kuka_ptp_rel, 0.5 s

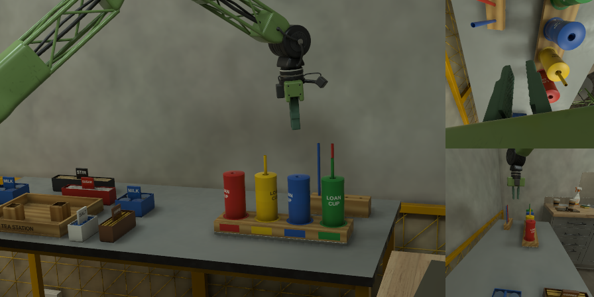R joints -5 48 75 -2 55 28, 1024 76 263, 4 -2 -100, -38 -93 0, 20. Torso joints 727. Base. Camera 192 -1573 675, 34 91 -24, 93 -36 -5

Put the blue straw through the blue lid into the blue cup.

PTP_REL {A1 -0.95, A2 9.40, A3 -17.83, A4 1.31, A5 10.76, A6 0.01}
